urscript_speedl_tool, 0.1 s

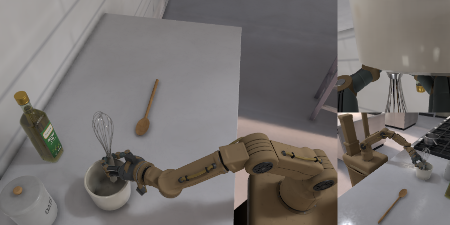R -168 720 445, -76 37 53, -61 -12 -79, 13, tips 0 -13 120, 10 15 122, -10 14 122. Camera 837, 0 76 65, 100 0 0

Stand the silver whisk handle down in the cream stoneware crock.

speedl(in_tool([0.000, 0.000, 0.000, 0.00, 0.00, 0.00]), a=5)
rq_move(255)
set_thumb([0.000, -0.185, 0.125])
set_index([0.000, 0.162, 0.078])
set_middle([0.000, 0.141, 0.077])
